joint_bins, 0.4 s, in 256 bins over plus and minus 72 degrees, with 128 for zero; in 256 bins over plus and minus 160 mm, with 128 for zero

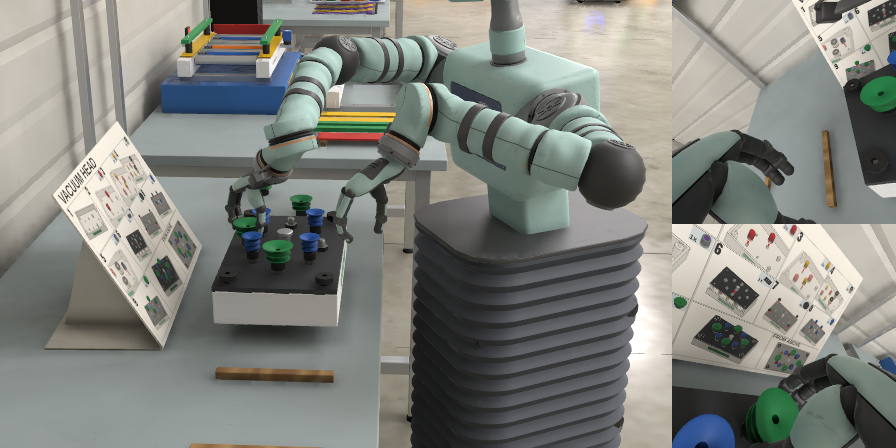R joints 118 6 -107 49 -123 117 -92, 573 30 145, 0 -1 -100, 41 -91 1, 38, tips 13 12 104, 21 63 105, 3 62 106. L joints 62 86 -35 128 100 -103 99, 472 290 218, 0 0 -100, -99 -17 0, 43, tips 13 -11 104, 20 -67 105, 5 -67 105. Torso joints 219. Base. Camera 1004 1497 750, -35 -86 -37, -93 38 0

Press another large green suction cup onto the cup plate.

128 128 128 128 128 128 128 195 128 119 128 127 138 128 129 137 128 128 128 128 128 128 128 128 136 128 128 128 128 128 128 128 128 128 128 128 128 128
